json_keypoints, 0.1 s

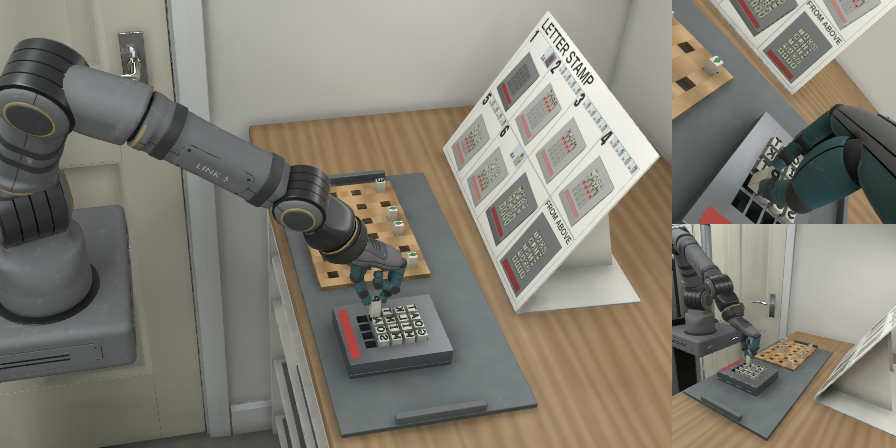R 502 -166 75, 0 1 -100, 100 -3 0, 3, tips 13 27 104, 14 48 106, 6 38 53. Base. Camera 232 -1017 913, 19 76 -63, 98 -22 3
{"arm": {"points": [502.1, -167.1, 195.3, 490.0, -166.1, 75.3, 513.3, -166.8, 75.2], "thumb": [12.7, 26.8, 104.2], "index": [13.7, 47.9, 105.6], "middle": [5.7, 37.7, 53.1]}, "base": [0.0, 0.0, 0.000]}

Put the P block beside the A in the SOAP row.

{"arm": {"points": [502.0, -166.5, 193.9, 491.6, -165.7, 74.0, 511.6, -166.3, 73.9], "thumb": [13.9, 37.5, 100.7], "index": [15.4, 37.0, 101.7], "middle": [5.7, 37.2, 53.7]}, "base": [0.2, 0.0, 0.000]}
